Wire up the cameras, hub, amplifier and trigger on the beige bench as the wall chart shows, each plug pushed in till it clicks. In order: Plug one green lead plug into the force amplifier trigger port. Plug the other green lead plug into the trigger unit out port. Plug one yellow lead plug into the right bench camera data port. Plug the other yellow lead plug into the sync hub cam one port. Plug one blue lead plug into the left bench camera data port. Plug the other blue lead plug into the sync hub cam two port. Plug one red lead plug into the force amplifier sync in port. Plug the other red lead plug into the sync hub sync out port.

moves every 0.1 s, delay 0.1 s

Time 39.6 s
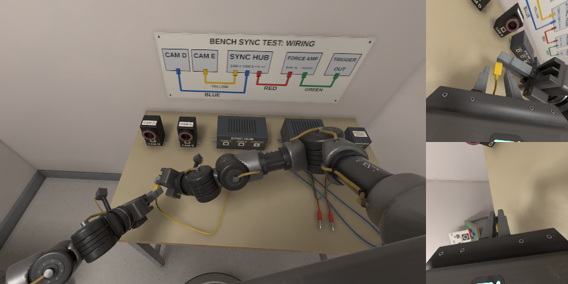C551 R455657334428560535564577501007e569607330 L457657327541550576577436501032e371622241

hold
hold
L500500500501501500468
hold
L500500500500500500500
hold
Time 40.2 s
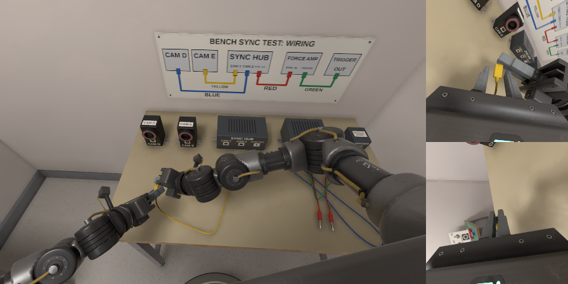C551 R455657335428560535564577502007e569607330 L457658327541550576577436500027e371622241

hold
hold
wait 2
R500500500500500500519
hold
hold
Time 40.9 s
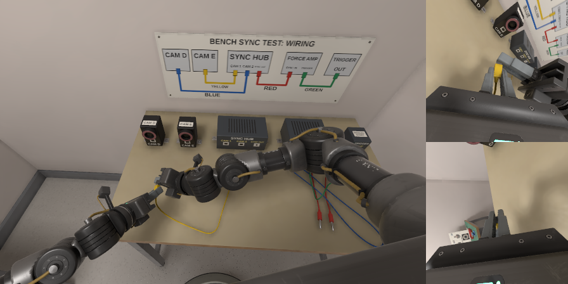C551 R455657335428560535564577502014e569607330 L457658327541550576577436501015e371622241

hold
hold
hold
R507495498
R518486496501500499500
R531480499502498496500
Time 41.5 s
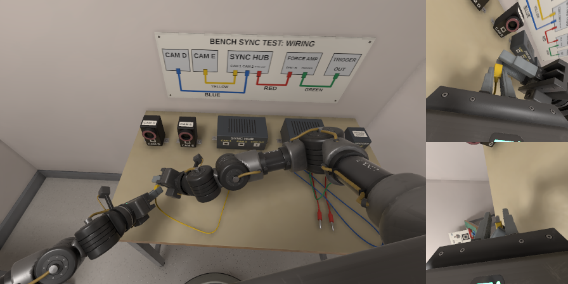C551 R457656334428560535564577502026e572606330 L457658327541550576577436501015e371622241

R541481506503495492500
R542487514504492489503 L503501505500500503500
R538495521504490486500e518458517 L506503516500501508500
R534500524504489484505e511458516 L509506527500501512500
R534503527505489483500e509462513 L511509535500501516500
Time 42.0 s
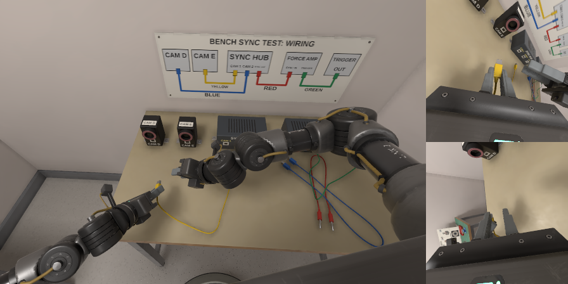C551 R476649340435569531575564515031e584588338 L458658332538552576581442500015e375624248

R535504526505489483500e508468509 L514510537500502517500
R535504526505489484500e507470507 L515510538500502518500
R534505525505490484500 L514512538500501518500
R534507525506489484500 L514514539500501519500
R534509525506489484500 L514517539500502519500
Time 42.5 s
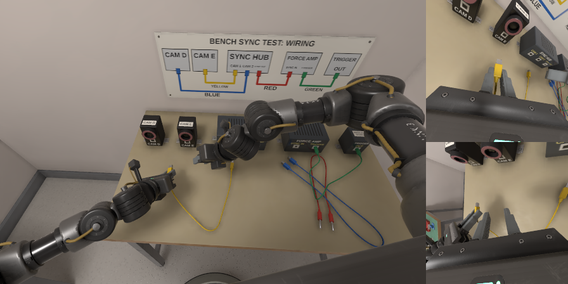C551 R493651353451582528585539535031e588575341 L465664351522561576595468498015e390626268

R534510526505489484500 L514519538500502518500
R535511526505490484500 L513519538500501516500
R534511526505490484500 L511518537500501514500
R532510524505490485500 L508515534500501510500
R528509521505491487500 L505512528500501506500
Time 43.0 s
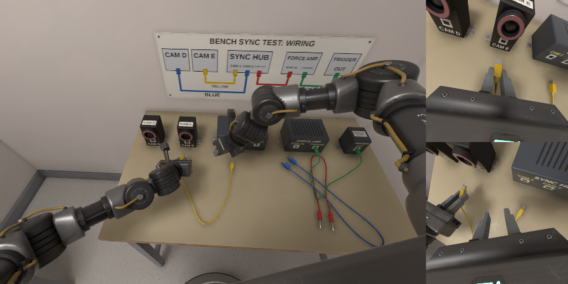C551 R510656366469591528584512554031e589569341 L472674370506565575600497495015e408623284

R521507515504494490500 L502509520
R510503507 L500504510
R502500502 L499501504
hold
hold
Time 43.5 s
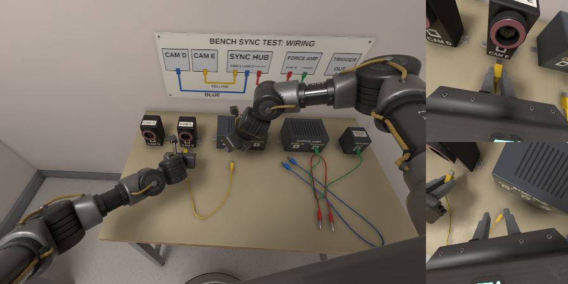C551 R517659371478593530580500560031e588568342 L472677378504566575600500494015e413622287

hold
L501501500
L500501502
L500500504
L500499506
L501500506
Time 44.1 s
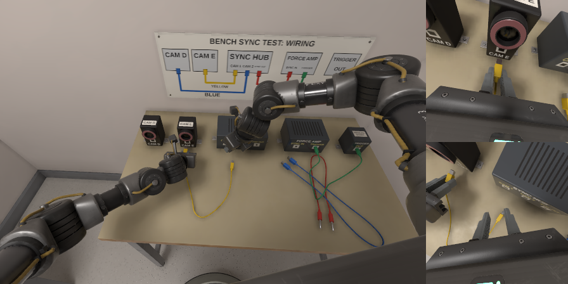C551 R517659371478593530580500560031e588568342 L472677379504566575600500494015e413622288

L500500506
L500500506
L500499506
L500499506
L500499506
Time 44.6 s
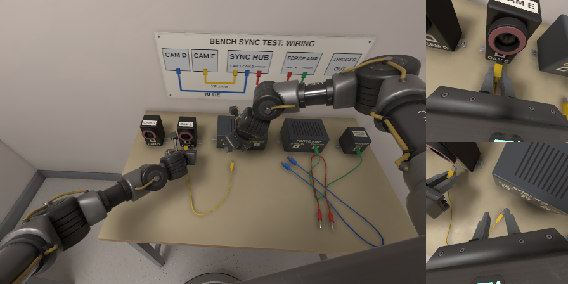C551 R517659371478593530580500560031e588568342 L473677382504566575600500494015e415621289

L501500506
L500500506
L500500506
L500499506
L500500506
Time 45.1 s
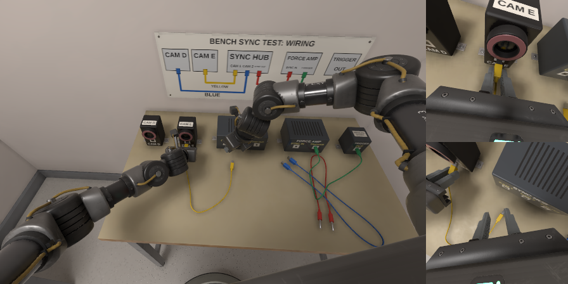C551 R517659371478593530580500560031e588568342 L473677385504566575600500494015e417620291

L500500506
L500500508
L500500509
L500500508
L499500510
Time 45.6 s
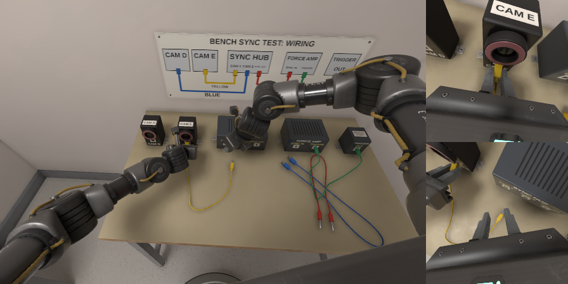C551 R517658371478593530580500560031e588568342 L473677388504566575600500494015e419620293

L499500512
L499500512
hold
hold
hold
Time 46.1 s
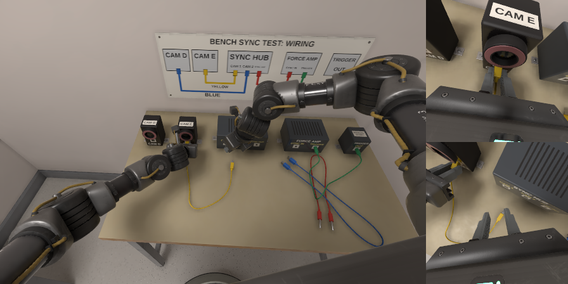C550 R517658371478593530580500560031e588568343 L473677389505566575600500494015e420619294

L499500505
L499500501501499500517
hold
hold
L500499499
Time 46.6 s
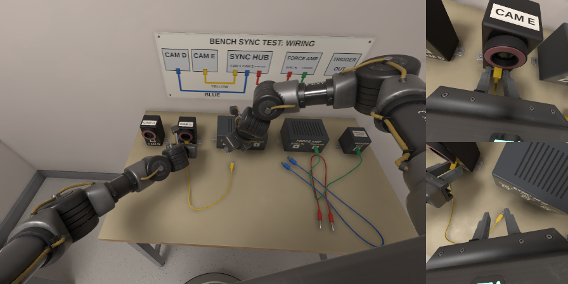C551 R517659371478593530580500560031e588568341 L473677388504566575600500495032e420619292

L500499498
hold
R499500500
L499500500
R500500500 L500500500
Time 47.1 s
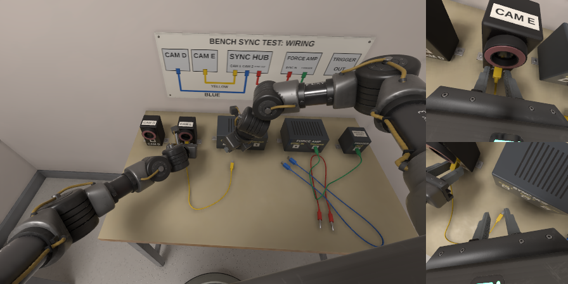C551 R517659371477593530580500560031e588568342 L473677388504566575600500495032e419619292

hold
R501501500500502500500 L500495494
R501504500500507500500 L499485483
R502506500500512500500 L498477471500500499500
R502508500500516500500e489504502 L498472462500500497500
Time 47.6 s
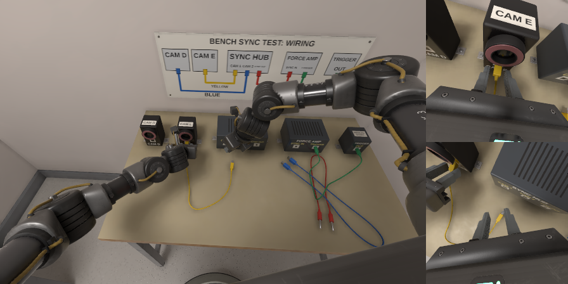C551 R517660371479593531584500555031e587569341 L473673384504565575600500495032e413620290

R502508501500518500500 L499471456499499493500
R502509501500518500500 L500473454499499489500
R503509501500518500500 L500477452500498486500
R504510500500518499500 L500478451500498485500e474514465
R503509501501518499500 L501479450500498484500
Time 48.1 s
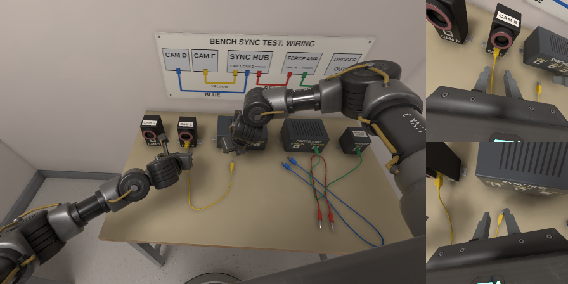C551 R519664371490593536596500526031e581573342 L472660361513564575599484496032e398625276

R502509500501518500500 L501481450500498483500
R503509500500518500500 L500483449500498483500
R503510500500518500500 L501485447499498483500
R503509500500517500500 L501487447500498483500e485512454
R502508499500514500500 L501489447500498483500e492516445
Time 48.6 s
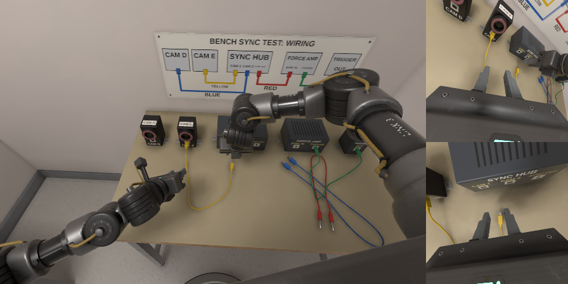C551 R520669372502593537600500495031e573578342 L473650336529559575590456500032e388630257

R502504500500510500500 L500491449500498484500e496516442
R501502499500505500500 L500491457500498486500e498512448
R501501500 L500494469500499489500e499508460
L500497486e500504479
Le500502494
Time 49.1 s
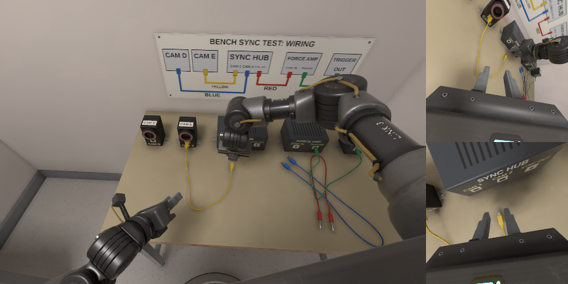C551 R521671372506593537598500483031e571579343 L473646315540551576577436502032e386635236

Le501500500
Le501500500
L500500499e501500500
Le501500500
R500501500 L500500500 B500500500
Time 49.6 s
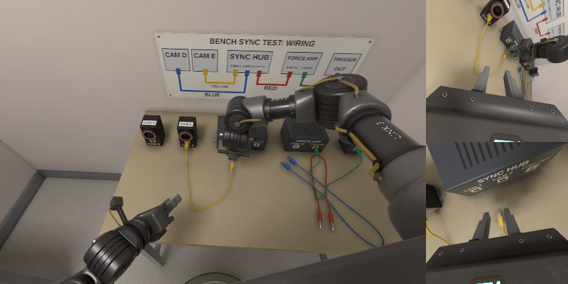C551 R521671372506593537599500483031e571579342 L473646314540551576577436502032e386635236

R500508502
R501516502
R501520503
R500520503500499500500
R500519503
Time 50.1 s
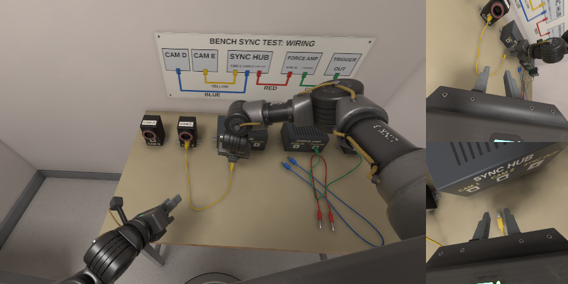C551 R521677373506593537598500483031e570583341 L473646315541551576577436502032e386635236

R501516502
R501511501501499500500
R500506501
R500502501
hold
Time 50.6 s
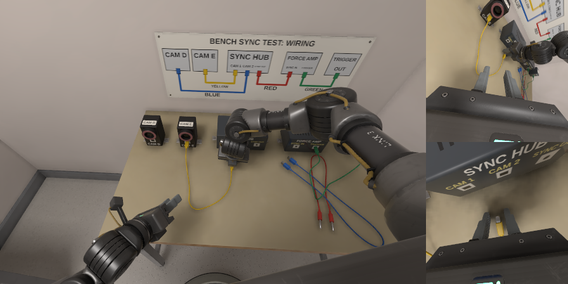C551 R521683374506593537599500484031e570586340 L473646315541551576577436502032e386635236

hold
R500500500500500500469
hold
hold
hold
hold
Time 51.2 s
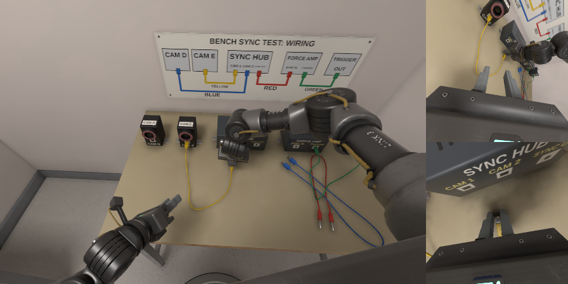C551 R521684374506593537599500484008e570587340 L473646315541551576577436502032e386635236

hold
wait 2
R499485499
R497470497500500502500
R489462491500499507500
R480464483500498512500
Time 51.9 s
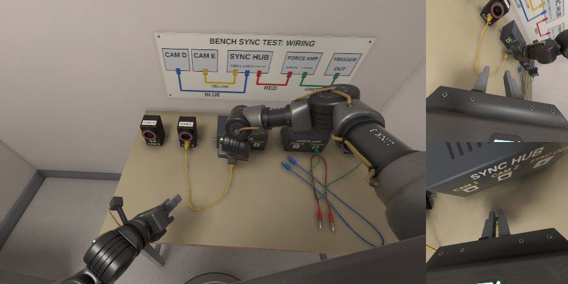C551 R521678373505593538599501484007e571583341 L473646315541551576577436502032e386635236

R473471478501497516500
R470480475501496518500e522498497
R469486474501496519500
R468487475501496519500
R469489475501496519500
